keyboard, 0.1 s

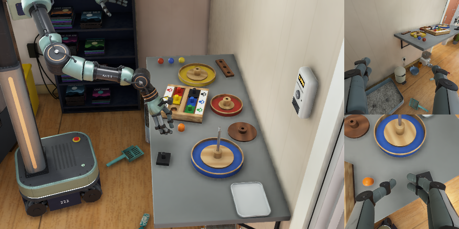R -9 1111 1289, 45 87 -20, -35 -3 -94, 22, tips 0 -20 145, 12 19 147, -12 19 147. L -315 1074 2304, 81 34 -48, -53 8 -84, 126, tips 0 75 145, 12 -74 147, -12 -74 147. Base. Camera 1213, 0 63 78, 100 0 0

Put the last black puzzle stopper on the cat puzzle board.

R> a6 f3 s16 e2
